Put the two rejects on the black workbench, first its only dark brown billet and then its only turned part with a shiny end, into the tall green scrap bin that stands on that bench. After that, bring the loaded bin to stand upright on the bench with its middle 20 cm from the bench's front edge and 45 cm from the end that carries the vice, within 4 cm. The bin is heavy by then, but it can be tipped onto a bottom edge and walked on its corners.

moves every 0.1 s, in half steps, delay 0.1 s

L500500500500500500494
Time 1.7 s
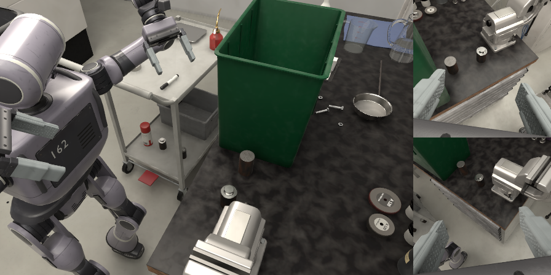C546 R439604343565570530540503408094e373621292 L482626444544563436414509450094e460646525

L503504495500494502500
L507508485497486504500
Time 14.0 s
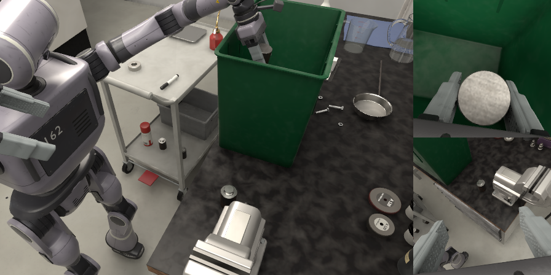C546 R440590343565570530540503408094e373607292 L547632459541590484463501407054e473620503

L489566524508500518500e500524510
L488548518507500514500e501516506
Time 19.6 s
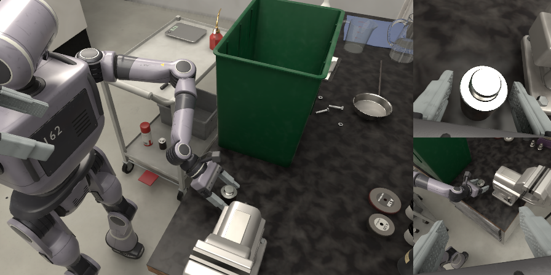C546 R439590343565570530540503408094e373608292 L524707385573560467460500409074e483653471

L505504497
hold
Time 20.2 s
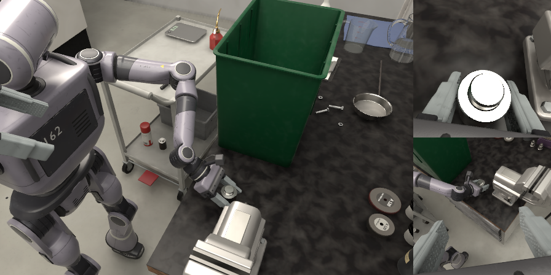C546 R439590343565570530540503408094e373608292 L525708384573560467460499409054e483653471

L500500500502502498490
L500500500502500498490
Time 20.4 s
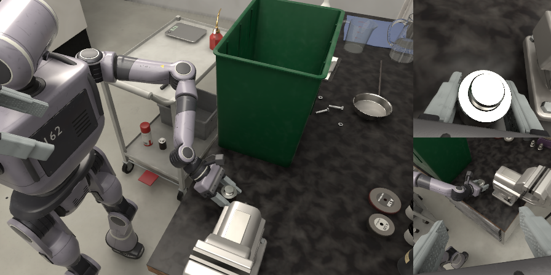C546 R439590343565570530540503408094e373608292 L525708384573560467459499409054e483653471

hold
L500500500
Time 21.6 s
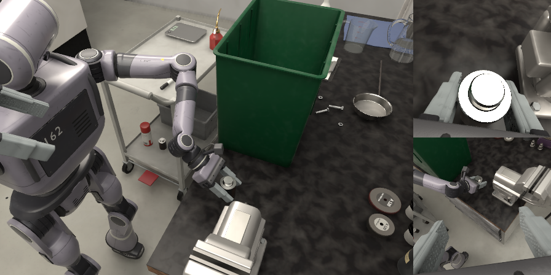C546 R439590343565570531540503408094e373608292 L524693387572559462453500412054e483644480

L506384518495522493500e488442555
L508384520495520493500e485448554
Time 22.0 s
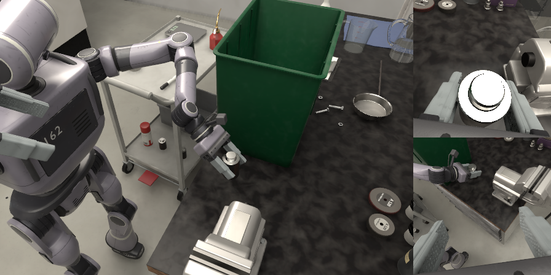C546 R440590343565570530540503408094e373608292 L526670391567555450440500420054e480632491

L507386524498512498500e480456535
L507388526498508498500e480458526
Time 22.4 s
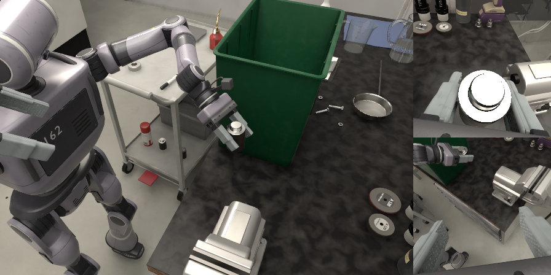C546 R440591343565570530540503408094e373608292 L528647396563554445434501425054e476623497

L507390534502496502500e484460507
L506394538501494504500e483460503
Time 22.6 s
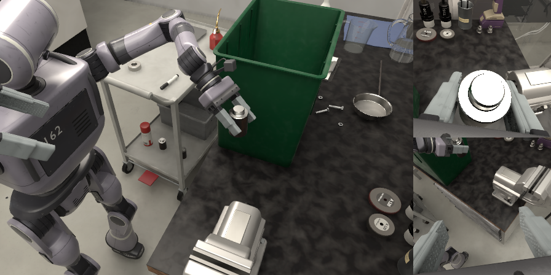C546 R440590343565570530540503408094e373607292 L529635400563555445434501425054e474619498

L508396540503490505500e482460500
L511398547503488505500e485462493
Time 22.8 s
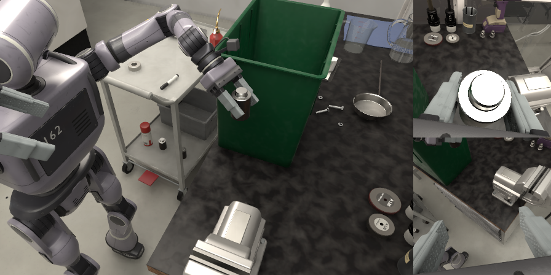C546 R440591343565570530540503408094e373608292 L530624404564557448436500423054e473614498

L511402553503486505500e482464496
L514410562503486505500e483464494
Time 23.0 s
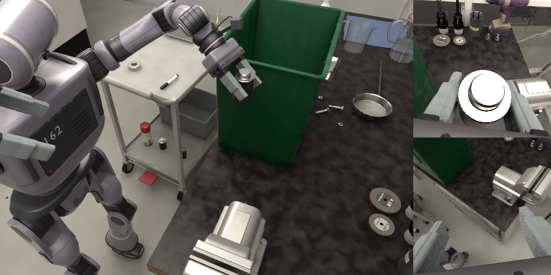C546 R440590343565570530540503408094e373608292 L531614410565559452440500420054e471610497

L520418572505486505500e482470498
L524432583505488505500e485476503
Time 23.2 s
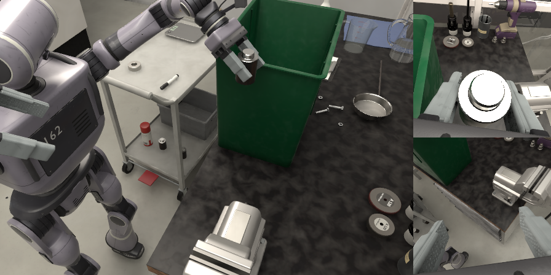C546 R440591343565570530540503408094e373607292 L533605417566561456445500417054e469607497

L526456591505490507500e487488512
L528478598506490509500e491498514
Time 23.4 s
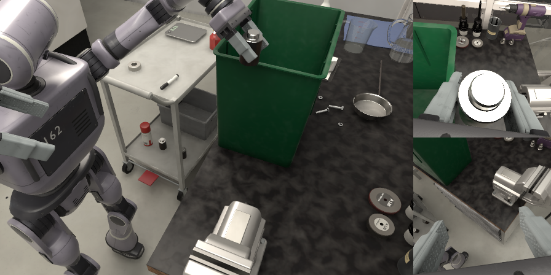C546 R440590343565570530540503408094e373607292 L536598426566564460448501414054e468605498

L527514594507492516500e494508519
L523544585510494520500
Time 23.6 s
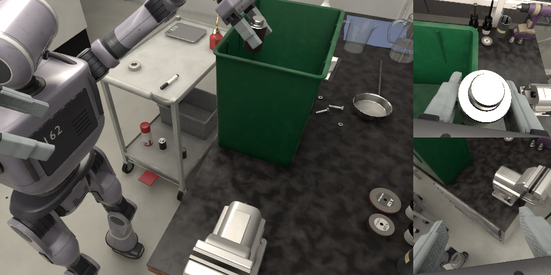C546 R440591343565570530540503408094e373608292 L540598437564568464451500413054e467606500

L515574564512496523500
L508590549511496525500
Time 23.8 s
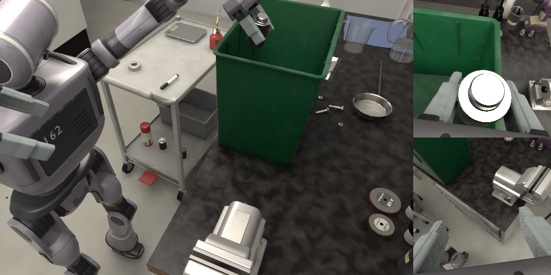C546 R440590343565570530540503408094e373608292 L543605446559574468453500412054e468609502

L503600533513498527500
L497602524513500527500
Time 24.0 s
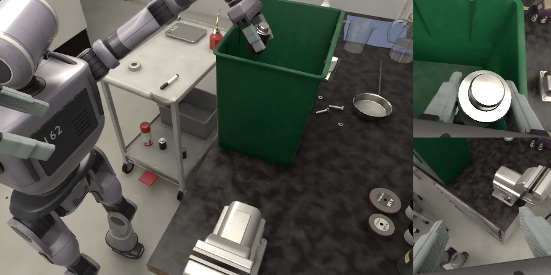C546 R440590343565570530540503408094e373608292 L544616451552581472454499411054e469613504

L494600517511500525500
L491598512512500523500
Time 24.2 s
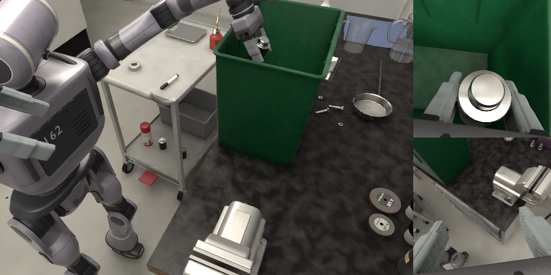C546 R440590343565570530540503408094e373608292 L544628453543587476454498411054e470617505

L490588508510500520500
L489576504509500516500e505520503
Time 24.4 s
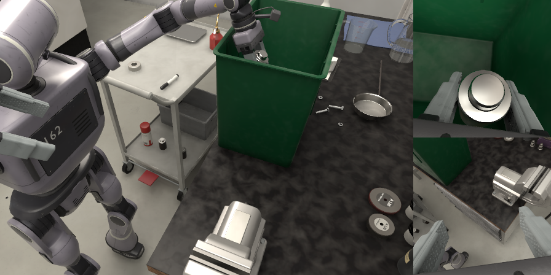C546 R440590343565570530540503408094e373608292 L544640454535591480454498411054e472620505

L489556502506502511500e504514503
L491544502505502507516e501512504
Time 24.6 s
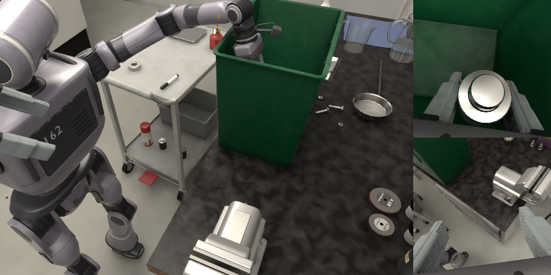C546 R440590343565570530540503408094e373607292 L543649454530594483454498411054e472622506

L496520501e500504502
hold
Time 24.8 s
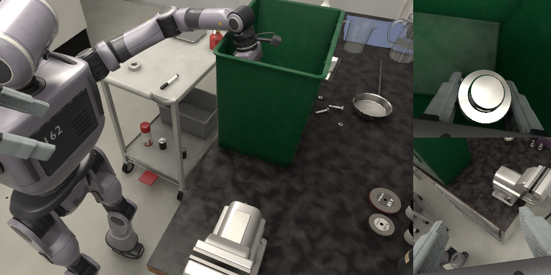C546 R440591343565570530540503408094e373608292 L542654455528595484454499411054e472623506

hold
L498504502502500502500
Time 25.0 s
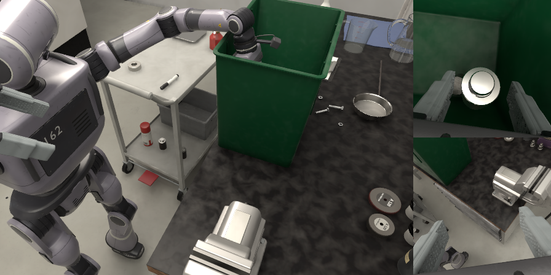C546 R439590343565570530540503408094e373608292 L542652454529594483454499411070e472622506

hold
hold
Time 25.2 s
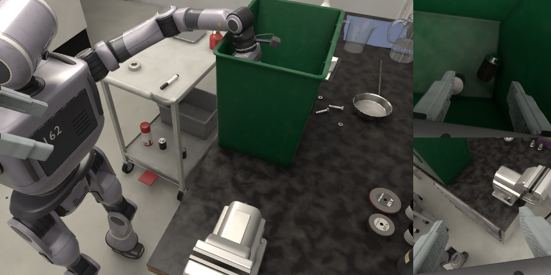C546 R439590343565570530540503408094e373608292 L542653455528595484454499411070e472622506

hold
hold
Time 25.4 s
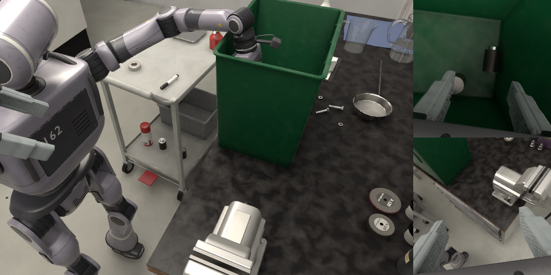C546 R439591343565570530540503408094e373608292 L542653455528595484454499411070e472623506

L504474499497498493500
L509442498493496486500
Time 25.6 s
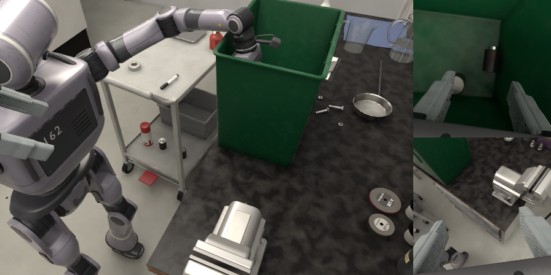C546 R439590343565570530540503408094e373608292 L542652455528595484454499411070e472622506

L511414496490494481500
L511400496488494477500
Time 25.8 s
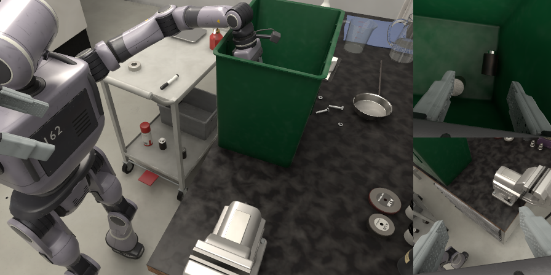C546 R439590343565570530540503408094e373608292 L543644454535592481455498411070e471620506

L510392490487494473500
L507392485488494469500
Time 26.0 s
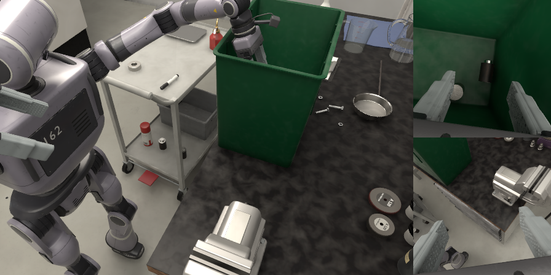C546 R439590343565570530540503408094e373608292 L544633454543587478457498410070e470617506

L501398478486494468500
L493406466486496468500
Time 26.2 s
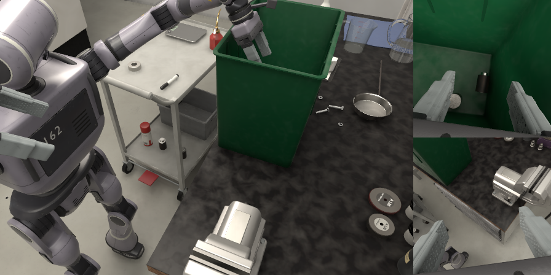C546 R439590343565570530540503408094e373608292 L545624452552582476459499409070e469615506

L482422447489496467500
L474442431490496469500e490480498
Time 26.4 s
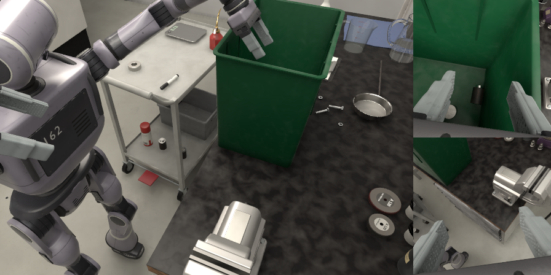C546 R439590343565570530540503408094e373608292 L544611447564572472460499408070e467612506

L472466431492498478500e495482493
L477488442495500487500e500490490
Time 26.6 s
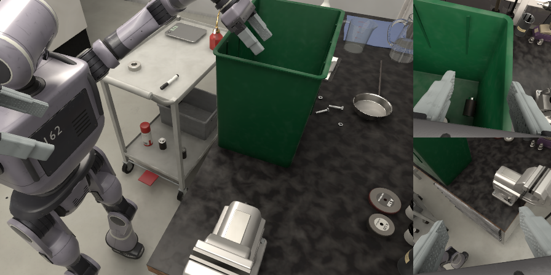C546 R439590343565570530540503408094e373607292 L540605439571563470462500408070e467610506

L489500467
L496502489
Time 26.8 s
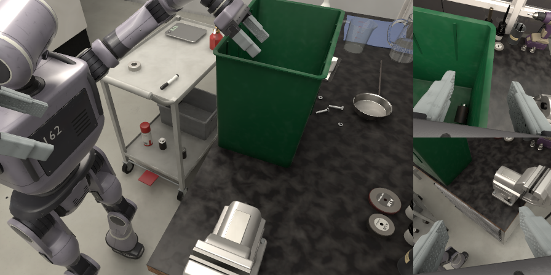C546 R439590343565570530540503408094e373608292 L538605435574560469462500408070e467609505

hold
hold
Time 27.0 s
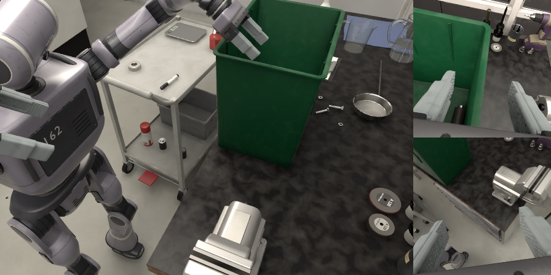C546 R439590343565570530540503408094e373608292 L538605433574560469462500408070e467609504

L504516499
L509534498
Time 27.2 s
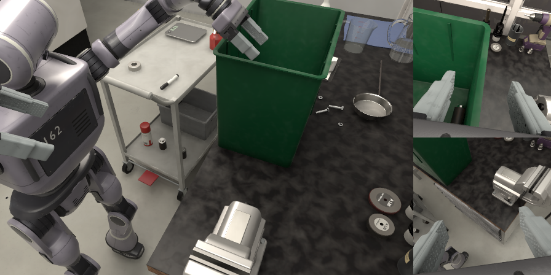C546 R439590343565570530540503408094e373608292 L538605433574560469461500408070e467610505

L511546494
L512550492
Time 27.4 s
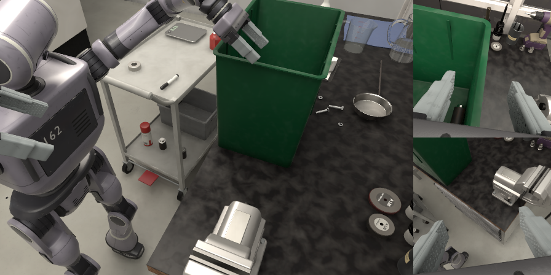C546 R439590343565570530540503408094e373608292 L539610433574560469461500408070e468612506

L511544494
L509532498500500500470
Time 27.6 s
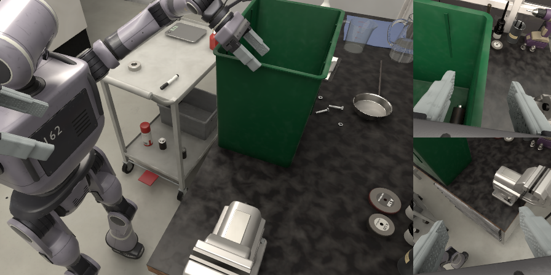C546 R439590343565570530540503408094e373608292 L540615432574560469461500408070e468614506

L505524497
L503516496
